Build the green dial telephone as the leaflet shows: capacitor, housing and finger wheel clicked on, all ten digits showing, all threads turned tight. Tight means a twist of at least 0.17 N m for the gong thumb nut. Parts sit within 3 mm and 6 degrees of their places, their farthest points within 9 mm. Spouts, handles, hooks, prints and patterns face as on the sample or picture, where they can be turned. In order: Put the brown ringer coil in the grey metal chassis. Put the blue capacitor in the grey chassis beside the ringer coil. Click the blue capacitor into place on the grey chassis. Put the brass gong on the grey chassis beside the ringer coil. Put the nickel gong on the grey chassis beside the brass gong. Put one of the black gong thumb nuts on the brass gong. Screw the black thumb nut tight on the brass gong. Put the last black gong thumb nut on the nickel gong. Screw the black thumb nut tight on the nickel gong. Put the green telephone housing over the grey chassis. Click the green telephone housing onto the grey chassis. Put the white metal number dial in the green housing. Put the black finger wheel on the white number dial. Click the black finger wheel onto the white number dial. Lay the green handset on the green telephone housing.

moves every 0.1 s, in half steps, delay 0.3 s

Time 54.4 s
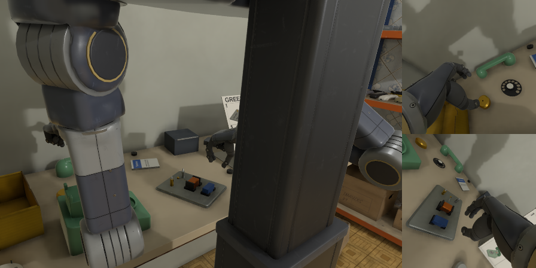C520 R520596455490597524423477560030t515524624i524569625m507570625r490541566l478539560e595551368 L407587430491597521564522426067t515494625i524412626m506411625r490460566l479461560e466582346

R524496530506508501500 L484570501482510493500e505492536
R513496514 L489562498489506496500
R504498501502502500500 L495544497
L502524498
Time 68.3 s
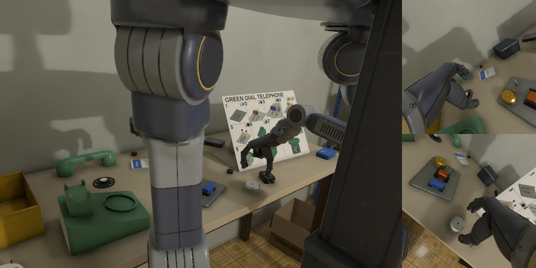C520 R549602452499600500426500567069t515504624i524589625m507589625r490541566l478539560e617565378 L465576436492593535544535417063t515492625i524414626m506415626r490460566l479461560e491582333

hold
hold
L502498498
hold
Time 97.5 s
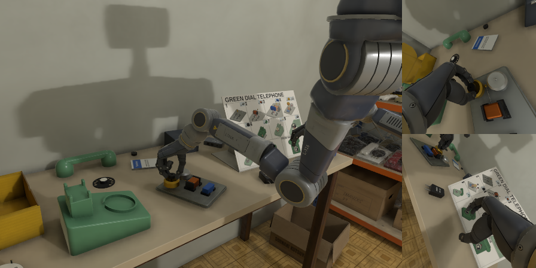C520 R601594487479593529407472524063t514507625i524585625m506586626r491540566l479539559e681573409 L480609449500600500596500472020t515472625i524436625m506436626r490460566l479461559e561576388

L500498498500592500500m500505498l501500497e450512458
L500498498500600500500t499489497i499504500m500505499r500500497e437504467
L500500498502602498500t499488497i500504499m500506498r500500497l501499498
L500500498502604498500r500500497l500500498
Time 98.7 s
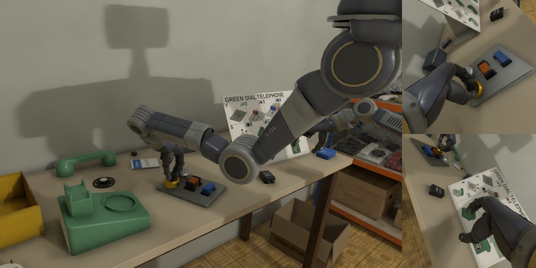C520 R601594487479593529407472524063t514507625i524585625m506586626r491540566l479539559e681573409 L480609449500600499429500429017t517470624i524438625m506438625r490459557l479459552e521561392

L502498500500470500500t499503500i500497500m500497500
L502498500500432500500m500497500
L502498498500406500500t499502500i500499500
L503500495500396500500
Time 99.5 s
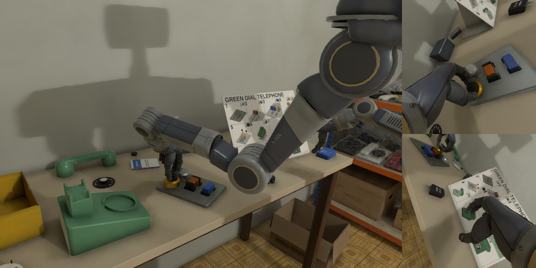C520 R601594487480593529407472524063t514507625i524585625m506586626r491540566l479539559e681573409 L480609449500600499474499403025t517475625i524435625m507434625r490460559l478460553e531570387

L502496500500402500500i500499501r500500502l500500502e555514488
L502498500500404500500l500500502
L502498500500404502500r500500502
L500500500500414502500t499494500i500506500m500504501r499500502
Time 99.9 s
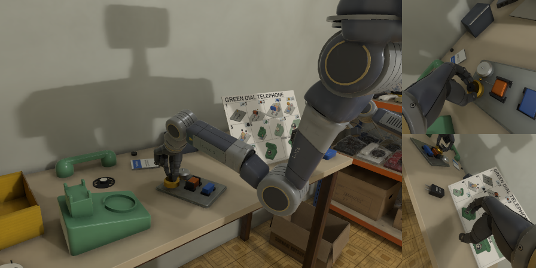C520 R601594487479593529407472524063t514507625i524585625m506586626r491540566l479539559e681573409 L480609449501600499558499419028t516475625i524433625m507432625r491460563l479460558e551578380

L500498502500432500500
Lm500504501
L500498500498514500500t500497499i500502499m500501499
L500500498500554500500t502492497i499504498m500502498r500499498l500500498
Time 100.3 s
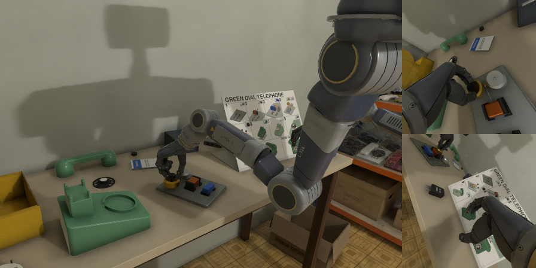C520 R601594487479593529407472524063t514507625i524585625m506586626r491540566l479539559e681573409 L480609449500600500595500469021t515471625i524436626m507435626r490460566l479460559e555578383

L500500498500582498500t502489497i499505498m500503498r500500497e473508466
L500498498500596500500t501488496m500504498l501500497e450504462
L500498498502602500500t500489497i499505499r500500497e442496474
L500498498502602498500t499488497m500505499r500500497l501499498
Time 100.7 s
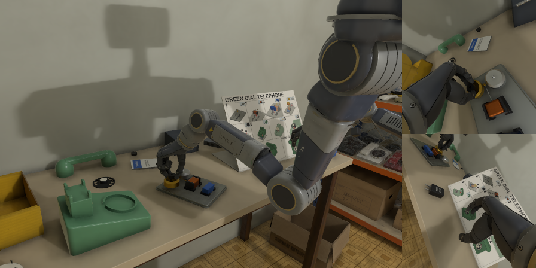C520 R601594487479593529407472524063t514507625i524585625m506586626r491540566l479539559e681573409 L480609449500600499580499439018t516470624i524438625m506436625r490460564l478460558e552579379

L500498500502604498500l501500498
L500498500502606500500t498489497r500500497l500500498
L500498500502606500500
L500498500500606498500m500503499r500499497l500500498
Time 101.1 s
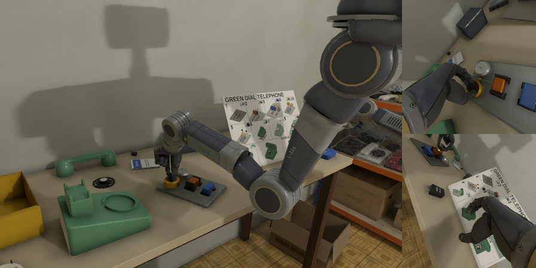C520 R601594487479593529407472524063t514507625i524585625m506586626r491540566l479539559e681573409 L480609449500600499514499401017t516470624i523439625m507437625r490460561l479460555e539576378

L500498500500608498500
L500498500502598498500r500499498l500499498
L500498500502576498500
L502496500500552500500
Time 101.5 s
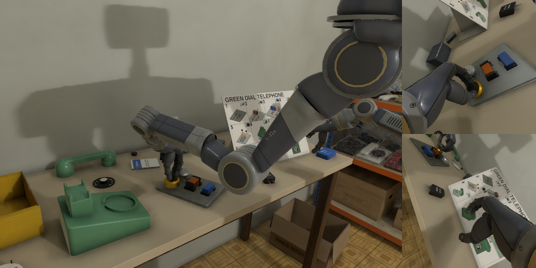C520 R601594487479593529407472524063t514507625i524585625m506586626r491540566l479539559e681573409 L480609449500600499437499422017t517470624i523439625m507437625r490460558l479460553e521564386

L502496500500526500500t497488496r500499499l500499499
hold
hold
L502498502t497491498r500499499
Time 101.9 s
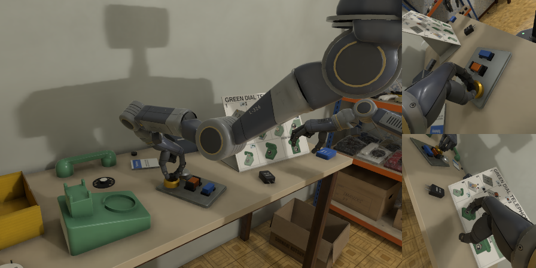C520 R601594487479593529407472524063t514507625i524585625m506586626r491540566l479539559e681573409 L480609449500600500412500453017t516469624i524438625m507437625r490459557l478459552e512552392

L502498502500496500500t499496499i500502499m500502499r500499500
L502498502500478500500t500501500i500499500m500499500r500501500
L502498502498454500500t501502500i500498500m500498500r500501501
L502498502498426500500t500502500i500496500m500497500
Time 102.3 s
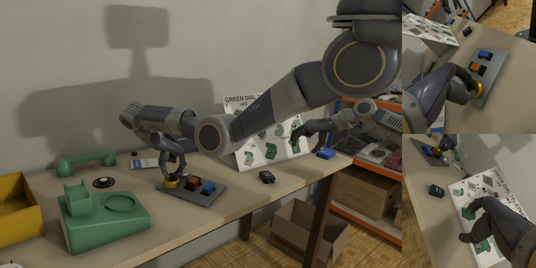C520 R601594487479593529407472524063t514507625i524585625m506586626r491540566l479539559e681573409 L480609449500600500412500453018t516470624i524438625m507436625r490458556l478458551e512553392

L502500500500404500500t500502500m500497500
L504500497500396500500
L504498497500394500500
L502498498500394502500i500498500r500500502l500501501
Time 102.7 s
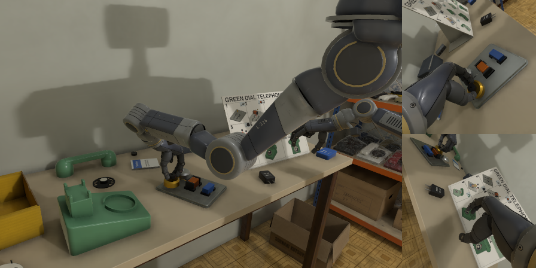C520 R601594487480593529407472524063t514507625i524585625m506586626r491540566l479539559e681573409 L480609450500600499448500415024t515473624i524435625m507434625r490459557l478458551e523566384

L502498500500394502500r500501504l501502505
L502498500500398500500t500501500m500499500l500501503
L500498500500400500500r500501506l501502504e553514498
L500500500500402502500t499501500l501502503e551506521
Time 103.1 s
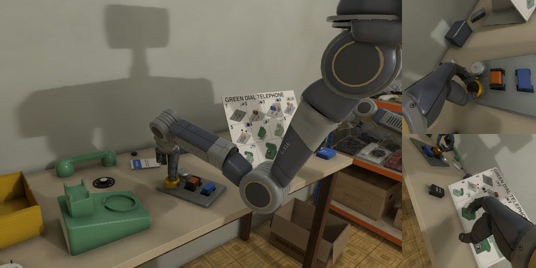C520 R601594487479593529407472524063t514507625i524585625m506586626r491540566l479539559e681573409 L480609449500600499526499404026t516474624i524433625m507433625r490459559l478459553e541577376

L502500500498404502500t499499500i500501500m500501500r500500505l501501505
L502498500498416500500t499495500i500504500m500505500l500500503
L500498500500436500500t500495500
L502500500500476500500t500496500i500504500m500504500
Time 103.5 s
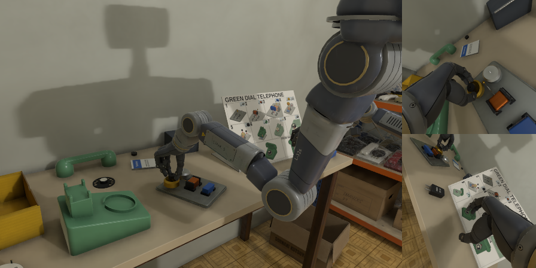C520 R601594487480593529407472524063t514507625i524585625m506586626r491540566l479539559e681573409 L480609449500600500580500440027t515474624i524432625m507432625r490460564l479462557e550579377

L502500500500522500500t501497499i499500500m500500499r500500499
L502500498500562500500t501493498i499501499m499502498r500500497l500499498
L500500498500588498500t501492497i499501499m499503498l501500497e478504471
L500498498500598500500t499495499r500500497l501499497e456498469
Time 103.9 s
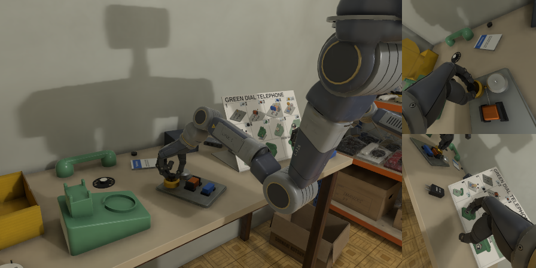C520 R601594487479593529407472524063t514507625i524585625m506586626r491540566l479539559e681573409 L480609449500600500595500469020t515471624i524437625m507436625r490460566l479461559e552578381

L500498498500600500500t498495499i500502500r500500497l501499497
L498498498502602498500t498493498i500503499m500503499r500500497
L498498500502606498500t498491497m500504499r500500497l500500498
L500498500502606500500t498490497i500503499r500500497l500500498
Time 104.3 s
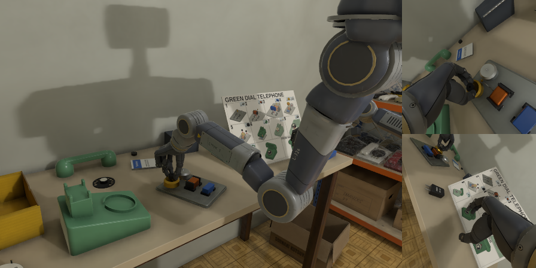C520 R601594487479593529407472524063t514507625i524585625m506586626r491540566l479539559e681573409 L481609449500600499556499417018t516469624i523436624m506436624r490460563l479461557e547579375

L500498500502606500500l500500498
L498498500502608498500r500499497l500499498
L500498502502608498500l500499498
L500496502502594498500t499495499i500501500m500501500r500500499l500500499
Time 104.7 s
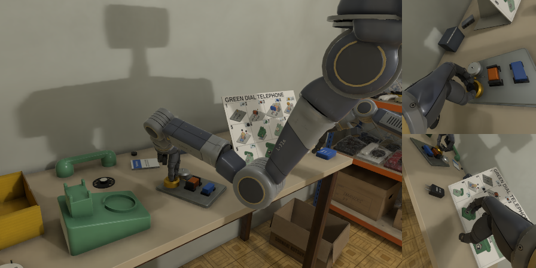C520 R601594487479593529407472524063t514507625i524585625m506586626r491540566l479539559e681573409 L481609449499600499470499405017t516470624i523438624m506437624r491460559l479460553e529571381

L500496502500572498500t499500500i499500500m499500500r500501501l500501501
L502496502500534500500t500502500i500499500m500498500
L502496500502486500500t499502500i500498500m500498500
L502498500500446500500r500500501
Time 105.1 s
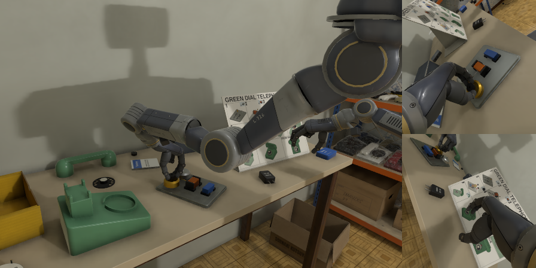C520 R601594487479593529407472524063t514507625i524585625m506586626r491540566l479539559e681573409 L480609449500600499416500446018t517470624i524437624m506437624r491460557l479460552e513555390

L504500499500416500500
L504498497500400500500i500501500
L501498496500394500500
L502498500500394502500
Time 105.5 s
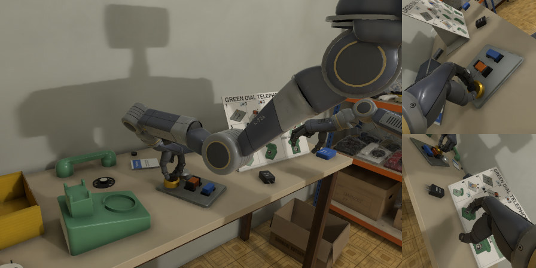C520 R601594487480593529407472524063t514507625i524585625m506586626r491540566l479539559e681573409 L480609450500600500439500420023t516473624i524435624m506435624r491460559l478460553e521564385

L502498502500396502500
L502498500500396500500
L502500500500398500500
L500498500500400502500e550510509
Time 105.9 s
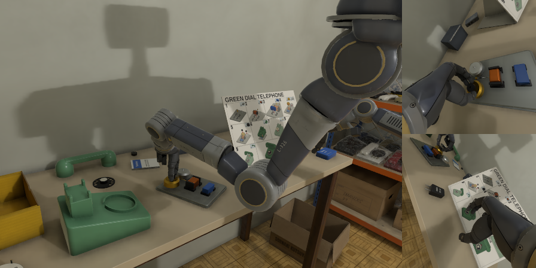C520 R601594487479593529407472524063t514507625i524585625m506586626r491540566l479539559e681573409 L480609449500600500516500401022t516472624i524436624m506435624r491460559l478460553e539576376

L500498500498402502500t500501500e544502529
L502500500498410500500t499497501i500501501m501503501r499499507l500501506
L502500500500426500500t499497499i500499500m501500500
L500498500500454500500t500492498i499502499m500502499r499499503l501500503
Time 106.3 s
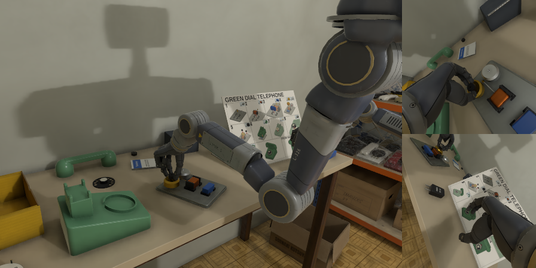C520 R601594487480593529407472524063t514507625i524585625m506586626r491540566l479539559e681573409 L480609449500600500580500440022t516472624i524436625m506435624r491460559l478460553e550579377

L500498500500500500500t501488496i499504498m500503498r500500497l501499498
L500500500500544500500r500500497
L500498498500576500500m500503499r500500497l501500498
L500498500500594500500r500500497l500500498e467502465
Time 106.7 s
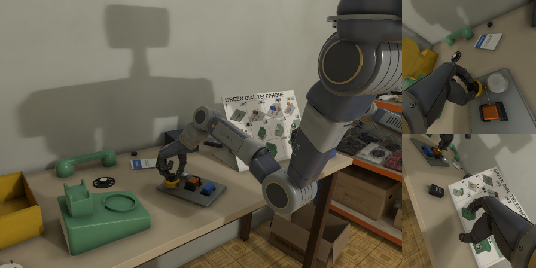C520 R601594487479593529407472524063t514507625i524585625m506586626r491540566l479539559e681573409 L480609449500600500595499468019t515470624i523437624m506436624r490460564l479461557e551578380

L500498500502600500500i500505499l500500498e448496471
L500498500502600500500r500499497l500500498
L500498500502604500500r500499497l500499498
L502498502500606498500
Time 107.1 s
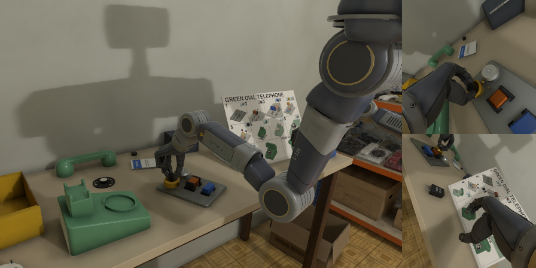C520 R601594487479593529407472524063t514507625i524585625m506586626r491540566l479539559e681573409 L480609449500600499556499417018t516470623i523437624m506437624r490460560l479460554e545579374

L502498502500606498500
L502498502502606498500t499489497r500499499l500499499
L502498502502606498500
L502498500500604498500
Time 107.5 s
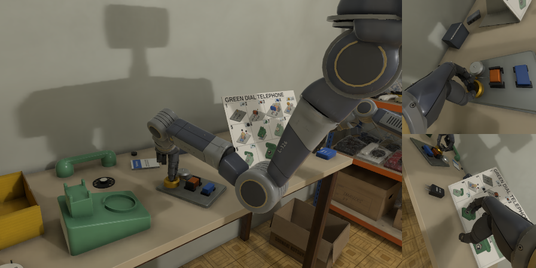C520 R601594487479593529407472524063t514507625i524585625m506586626r491540566l479539559e681573409 L480609449500600499480499402018t516470624i524437624m506437624r490459557l478459552e530572379

L504498499500584498500r500499499l500499499
L504496501500560498500
L504496499500532500500m500503500
L504498499500510500500
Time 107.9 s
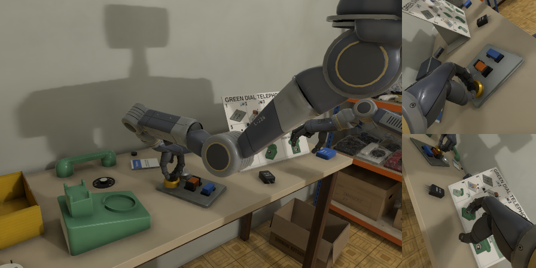C520 R601594487480593529407472524063t514507625i524585625m506586626r491540566l479539559e681573409 L480609449500600499419500441018t516469623i524437625m506437624r490458557l478458551e514556388

Lt499492498m500502499
Lt499494499i499504500m500501500
Lt499495499i499503500
L504498499500502500500t500498499i500501499
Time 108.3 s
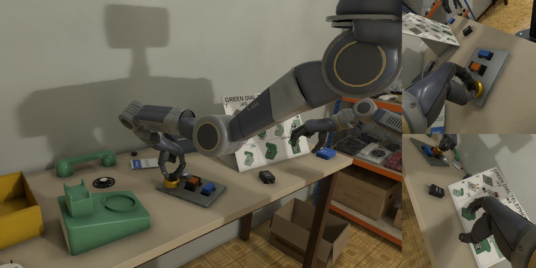C520 R601594487479593529407472524063t514507625i524585625m506586626r491540566l479539559e681573409 L480609449500600500412500453018t515469624i524437625m506437624r490457556l478458551e511552391

L504500499500498500500t500500499i500499499m500499500
L504500499500478500500t500501500i500497500m500498500
L502500500500454500500t500501500i500497500m500497500
L504500499500426500500i500499500
L504500497500404502500
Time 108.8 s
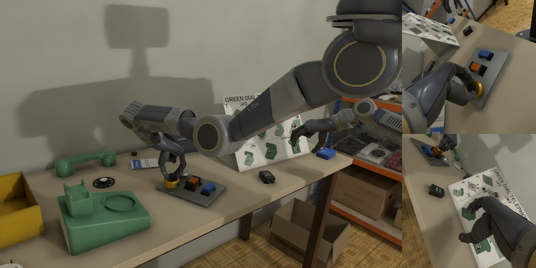C520 R601594487480593529407472524063t514507625i524585625m506586626r491540566l479539559e681573409 L480609449500600500415500447021t515472624i524436624m506436625r490457556l478458551e512554390

L504498497500396502500
L502498498500394500500
L500498500500396500500i500499500m500499500r500501501l500501501
L500498500500396500500r500501502
